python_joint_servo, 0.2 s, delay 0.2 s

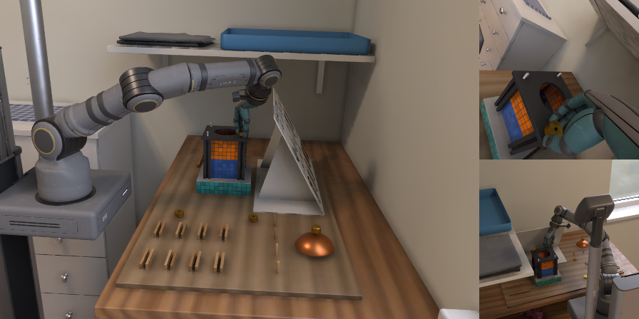R joints 16 56 64 53 -11 91 -86, 508 184 998, 0 0 -100, -44 90 0, 18, tips 13 24 105, 20 54 106, 6 56 105. Torso joints 495. Base. Camera 579 -1007 1344, -6 94 -34, 100 8 3
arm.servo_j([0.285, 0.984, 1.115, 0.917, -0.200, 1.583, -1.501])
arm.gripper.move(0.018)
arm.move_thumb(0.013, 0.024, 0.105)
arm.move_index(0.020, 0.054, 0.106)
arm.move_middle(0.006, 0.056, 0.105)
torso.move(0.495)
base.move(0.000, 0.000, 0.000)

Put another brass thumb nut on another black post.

arm.servo_j([0.601, 0.553, 1.077, 1.556, -0.012, 0.842, -0.851])
arm.gripper.move(0.003)
arm.move_thumb(0.013, 0.035, 0.102)
arm.move_index(0.019, 0.047, 0.104)
arm.move_middle(0.005, 0.051, 0.103)
